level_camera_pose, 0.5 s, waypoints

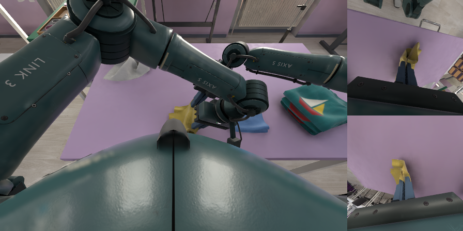R 79 422 322, -44 89 -15, 90 44 0, 3. L 76 422 228, -43 89 15, -90 -44 0, 3. Base. Head 0 57. Camera 1310, 0 84 54, 100 0 0
R520606330456589485590544500003 L519605307457589515410456500003 B500500500 E500500

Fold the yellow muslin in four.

R526612330456589485590544500003 L525612307457589515410456500002
